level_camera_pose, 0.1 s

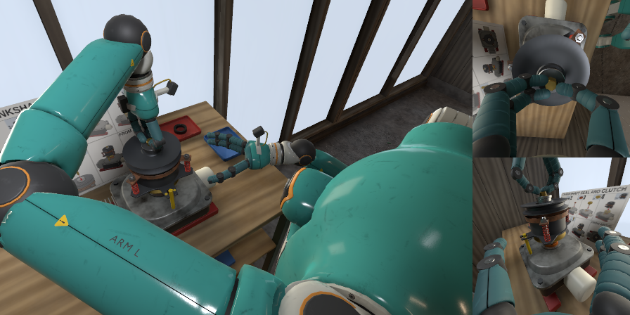R -27 493 480, -100 5 -9, -8 8 99, 126, tips 0 -81 143, 12 79 144, -12 79 144. L -168 428 454, 0 100 -1, 63 -1 -78, 9, tips 0 15 130, 12 -12 132, -12 -8 132. Base. Camera 708, 5 71 70, 100 -7 0
R493623370400505491492508599126t500500500i500500500m500500500 L458607363500600499563499422009t500500500i500500500m500500500 B500500500

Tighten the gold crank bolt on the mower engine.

R497623373t500499499 L458607364500600499563499422018t500506500i500494499m500491500
